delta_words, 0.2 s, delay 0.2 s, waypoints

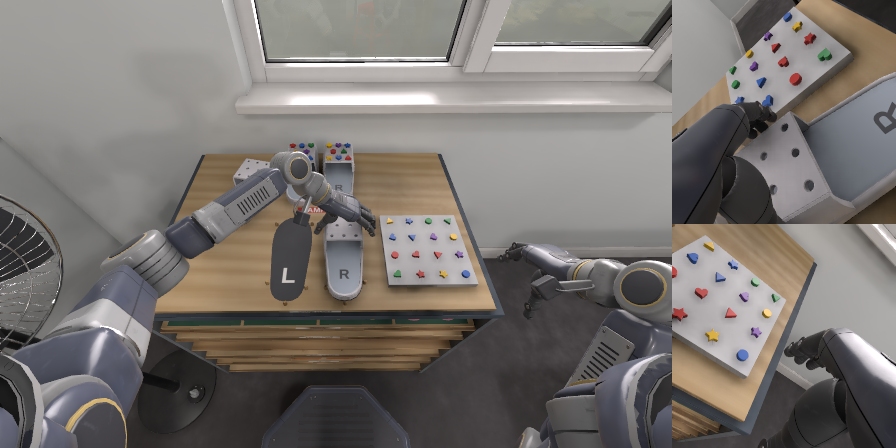R 356 491 233, 0 100 0, 0 0 100, 96, tips 15 -12 123, 21 106 124, 4 106 125, -13 107 122, -28 104 102. L 22 568 414, 1 100 2, -100 1 2, 96, tips 15 24 116, 21 -120 116, 3 -115 120, -13 -116 116, -28 -111 98. Base. Head 0 52. Camera 622, 0 79 61, 100 0 0

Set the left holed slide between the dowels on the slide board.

R right 0 tipaway 0 L right 1 up 18 near 1 tipaway 0t500498501i500503501m500499500r500498499l499497497 B500500500 E499500
